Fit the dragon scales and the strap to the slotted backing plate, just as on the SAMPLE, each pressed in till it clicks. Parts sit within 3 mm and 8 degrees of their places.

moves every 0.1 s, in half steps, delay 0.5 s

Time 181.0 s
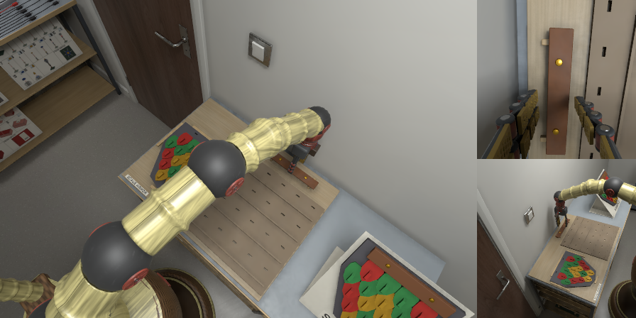C563 R560740369499600500436499423053e490621306

hold
R497496497
R495496497
hold
hold
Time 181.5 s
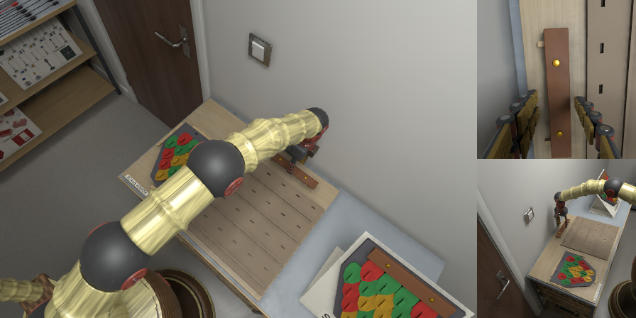C563 R560741369500600500434500425053e490621306

hold
R498508494
R497518490
R497522490
R499518496500500500473
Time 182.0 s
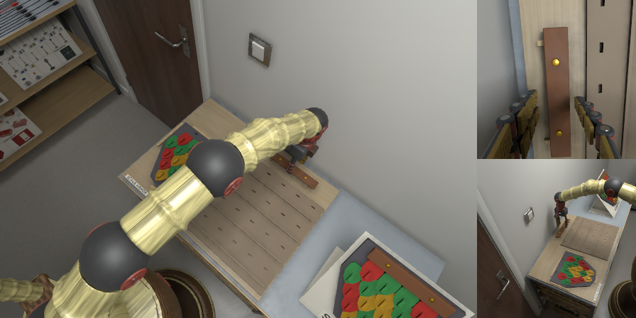C563 R559740369500600500434500425053e490621306

R499510498
R499504498
R499498498
hold
